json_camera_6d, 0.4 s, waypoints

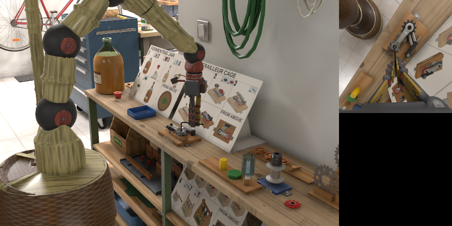R 96 36 1674, 1 94 34, 32 -32 89, 3. Base. Camera 708, -1 -94 -35
{"arm": {"position": [0.096, 0.036, 1.674], "rotation": [-0.948, -0.099, 0.301, 0.317, -0.324, 0.892], "gripper": 0.003}, "base": [0.000, 0.000, 0.000]}

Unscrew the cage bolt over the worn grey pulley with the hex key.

{"arm": {"position": [0.092, 0.023, 1.710], "rotation": [-0.903, 0.156, -0.400, -0.429, -0.306, 0.850], "gripper": 0.000}, "base": [0.000, 0.000, 0.000]}
